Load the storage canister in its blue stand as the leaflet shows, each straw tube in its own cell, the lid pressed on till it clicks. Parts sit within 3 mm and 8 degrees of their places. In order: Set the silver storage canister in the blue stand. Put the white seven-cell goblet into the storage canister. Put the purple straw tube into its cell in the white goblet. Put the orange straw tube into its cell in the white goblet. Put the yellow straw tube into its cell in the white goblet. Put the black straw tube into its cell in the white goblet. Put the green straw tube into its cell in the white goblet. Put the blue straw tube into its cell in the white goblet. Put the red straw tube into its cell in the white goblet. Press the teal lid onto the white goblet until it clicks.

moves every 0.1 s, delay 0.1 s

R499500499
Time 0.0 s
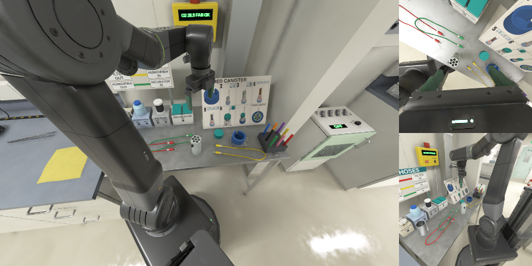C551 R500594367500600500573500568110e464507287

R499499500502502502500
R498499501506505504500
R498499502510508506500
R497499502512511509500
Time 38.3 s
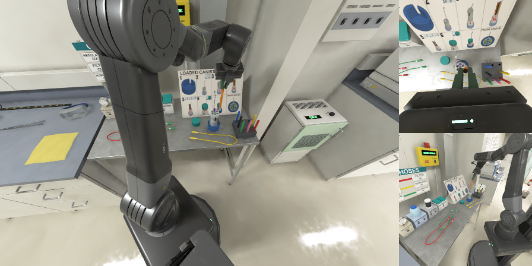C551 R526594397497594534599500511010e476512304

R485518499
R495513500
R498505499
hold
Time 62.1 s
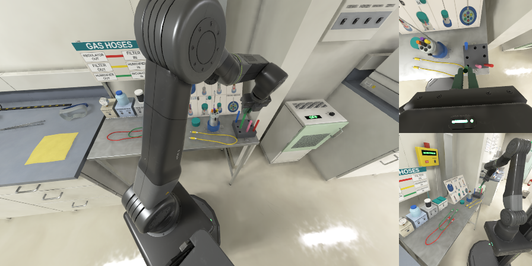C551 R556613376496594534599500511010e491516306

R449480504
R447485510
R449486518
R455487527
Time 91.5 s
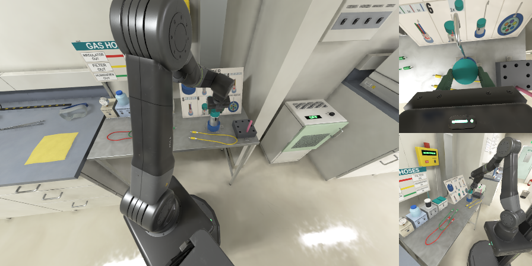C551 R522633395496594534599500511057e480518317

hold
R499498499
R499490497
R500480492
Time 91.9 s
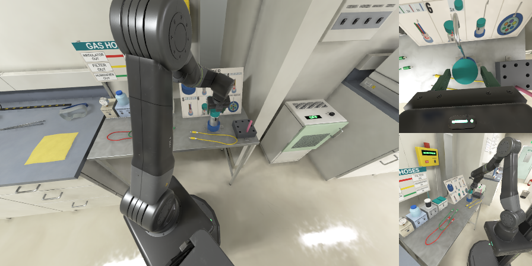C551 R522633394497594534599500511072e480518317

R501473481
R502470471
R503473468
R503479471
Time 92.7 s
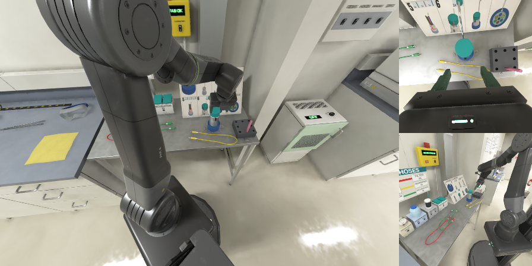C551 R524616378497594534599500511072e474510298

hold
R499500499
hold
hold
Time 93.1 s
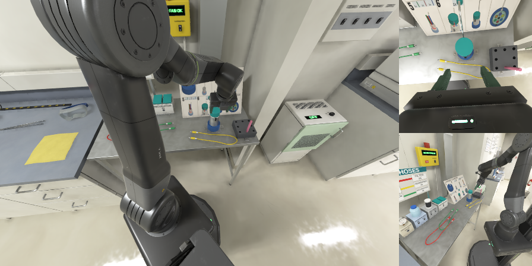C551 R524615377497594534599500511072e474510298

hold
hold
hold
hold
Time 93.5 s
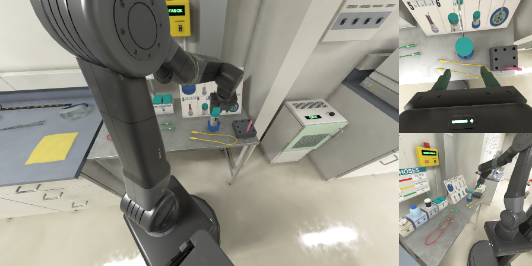C551 R524615377497594534599500511072e474510298

hold
hold
hold
hold
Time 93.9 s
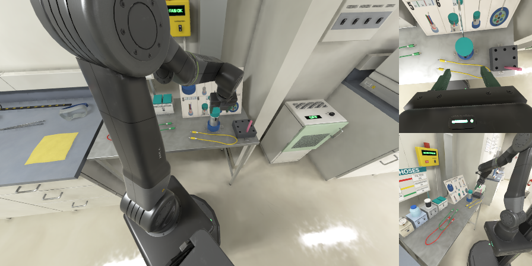C551 R524615377497594534599500511072e474510298

done
